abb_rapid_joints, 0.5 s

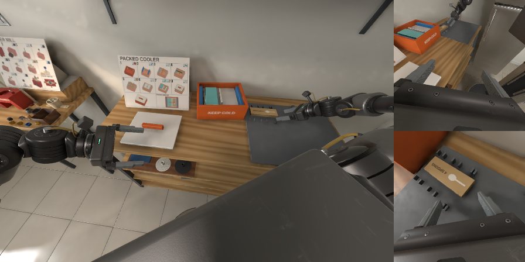R joints 10 97 -60 81 1 27 -99, 408 -707 50, 64 21 -74, 31 -95 0, 84. L joints 51 37 -38 126 -67 14 -117, 401 50 226, -14 -89 -43, -97 21 -13, 110. Torso joints 750. Base. Camera 118 -31 599, 56 -25 -79, -41 -91 0
T_ROB_R: MoveAbsJ [10.3,97.5,-59.7,81.1,0.9,27.4,-99.2], vmax, fine, tool0;
T_ROB_R: g_MoveTo 84.4;
T_ROB_L: MoveAbsJ [51.4,37.0,-38.5,125.7,-66.9,13.5,-117.1], vmax, fine, tool0;
T_ROB_L: g_MoveTo 110.0;
Set_torso [750.3];
Set_base [0.0,0.0,0.0];

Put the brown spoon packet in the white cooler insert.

T_ROB_R: MoveAbsJ [9.9,95.5,-53.5,77.3,-6.9,33.2,-106.7], vmax, fine, tool0;
T_ROB_L: MoveAbsJ [51.4,37.0,-38.5,125.6,-66.9,13.5,-117.2], vmax, fine, tool0;
Set_base [-0.1,0.0,0.0];
